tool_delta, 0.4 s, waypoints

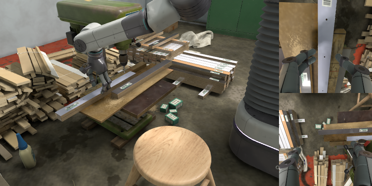R 111 211 1084, 0 100 0, -63 0 -78, 126, tips 0 -75 146, 12 74 147, -12 74 147. L -191 463 807, -5 99 9, -77 -10 63, 51, tips 0 35 146, 12 -33 146, -12 -33 146. Camera 512, -2 53 85, 100 3 0

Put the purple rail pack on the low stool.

R500500500500500500500 L500497518498505500499t500501499i500500500m500500500
